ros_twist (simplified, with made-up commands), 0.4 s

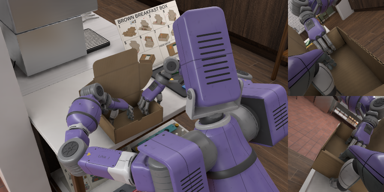R 514 -114 883, 0 0 -100, 10 99 0, 30, tips 16 30 123, 21 74 125, 4 76 125, -12 76 122. L 545 31 876, 0 -2 -100, 4 100 -2, 86, tips 15 5 124, 21 -98 125, 4 -94 125, -12 -98 121. Base. Camera -320 569 1783, 63 -48 -60, -62 -79 -2

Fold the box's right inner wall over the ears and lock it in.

right_twist: {linear: {x: 0.000, y: 0.005, z: -0.002}, angular: {x: 0.02, y: 0.01, z: 0.00}}
right_gripper: {position: 0.012}
right_thumb: {thumb_x: 0.000, thumb_y: 0.010, thumb_z: 0.000}
right_index: {index_x: -0.001, index_y: -0.009, index_z: 0.000}
right_middle: {middle_x: 0.000, middle_y: -0.003, middle_z: -0.002}
right_ring: {ring_x: 0.000, ring_y: -0.007, ring_z: -0.002}
left_twist: {linear: {x: 0.004, y: -0.003, z: 0.020}, angular: {x: 0.01, y: -0.02, z: 0.01}}
left_gripper: {position: 0.086}
left_thumb: {thumb_x: 0.000, thumb_y: 0.000, thumb_z: 0.000}
left_index: {index_x: 0.000, index_y: 0.000, index_z: 0.000}
left_middle: {middle_x: 0.000, middle_y: 0.000, middle_z: 0.000}
left_ring: {ring_x: 0.000, ring_y: 0.000, ring_z: 0.000}
cmd_vel: {linear: {x: 0.000, y: 0.000}, angular: {z: 0.000}}
